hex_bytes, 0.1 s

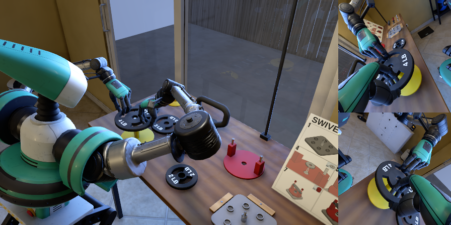R -99 664 901, -5 100 2, -80 -5 60, 13, tips 15 37 124, 24 65 125, 6 65 125, -10 43 56, -22 42 51. L -225 664 993, 4 100 -3, -81 5 59, 13, tips 15 -36 124, 24 -63 125, 7 -64 125, -10 -43 56, -22 -42 51. Base. Camera 803, -1 56 83, 100 3 0

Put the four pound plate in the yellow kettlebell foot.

8017F986B800800800FFF8008008008008008008008008008008008008008008007FC808874800800800FFF800800800800800800800800800800800800800800800800800800
